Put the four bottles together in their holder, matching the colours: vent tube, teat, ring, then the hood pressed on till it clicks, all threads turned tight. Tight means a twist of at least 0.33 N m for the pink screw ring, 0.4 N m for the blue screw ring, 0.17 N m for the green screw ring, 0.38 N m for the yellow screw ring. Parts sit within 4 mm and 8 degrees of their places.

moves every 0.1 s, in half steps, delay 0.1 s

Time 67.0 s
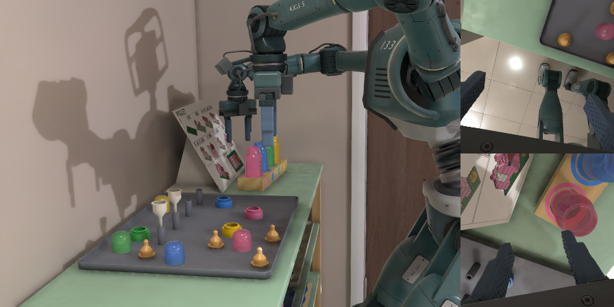C511 R502580706500600500591500542053e577518711 L516548525500600499511501599110e563481468

R448514411e441504465
R448518411498502501500e439506459
R450520408498502501500
R450520410500504500500
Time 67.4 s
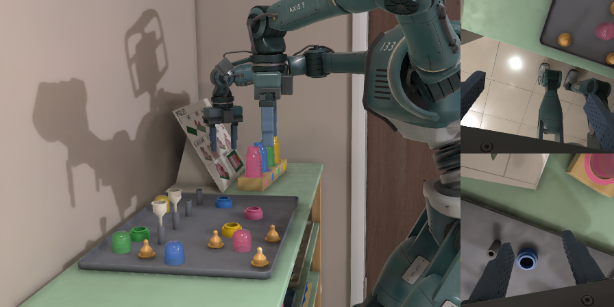C511 R491583686500600500592500540053e563519703 L516548525500600499511501599110e563482468

R450520410
R452518415500502500500
R459516426
R468512444499502503500
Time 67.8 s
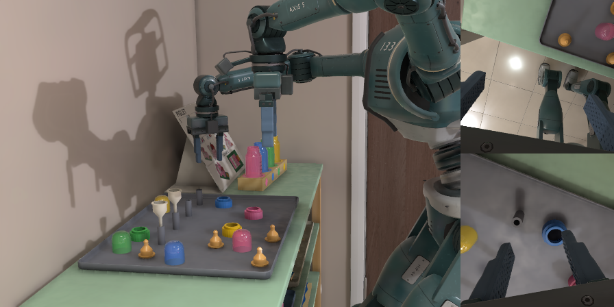C511 R480588666501600500593499537053e550522690 L516548525500600499511501599110e563482468

R477508462
R489504483
R498500494500500500500
hold
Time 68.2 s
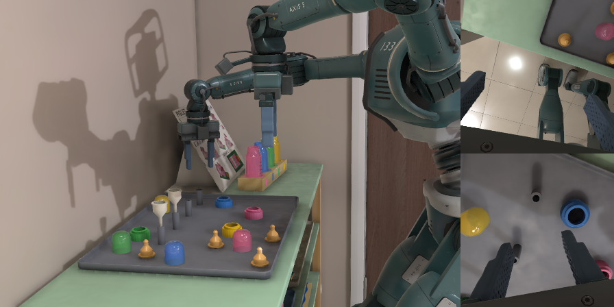C511 R475590657500600500593500537053e545523683 L516548525500600499511501599110e563482468

hold
hold
B501504502
B501510507
B502518512
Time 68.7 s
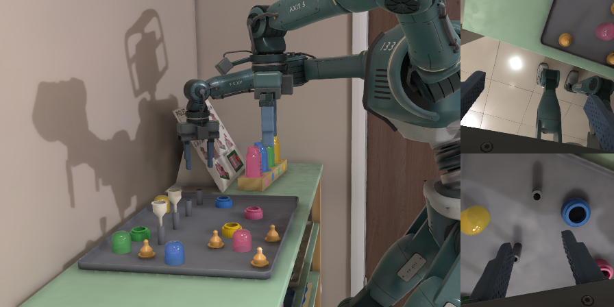C511 R475589656500600500593500537053e545523682 L516548524500600499511501599110e563482467

B503524515
B504529517
B504532520
R500500500 B504533521
